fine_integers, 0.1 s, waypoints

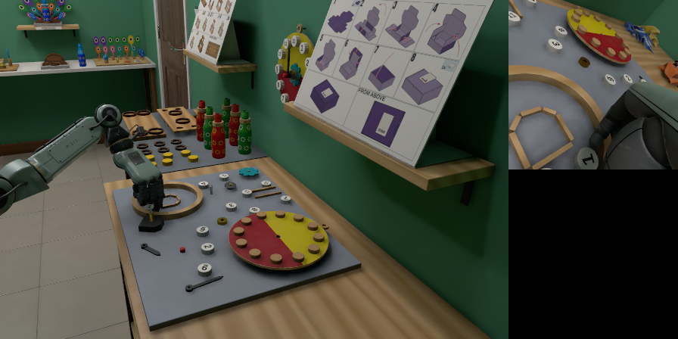R 419 -175 40, 0 0 -100, -13 -99 0, 22, tips 20 28 149, 20 85 150, 8 53 89, -13 49 80. Base. Camera -303 -932 610, 79 45 -42, 51 -86 2
41888,-17470,3955,31331,-2089,-18,2152,1955,2832,14900,1964,8535,14994,796,5253,8944,-1338,4856,7985,0,0,0

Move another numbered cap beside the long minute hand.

41861,-17553,3593,31402,-2007,-3,1519,1955,3370,14899,2009,8070,14991,784,5284,8940,-1340,4851,7923,-1,0,0
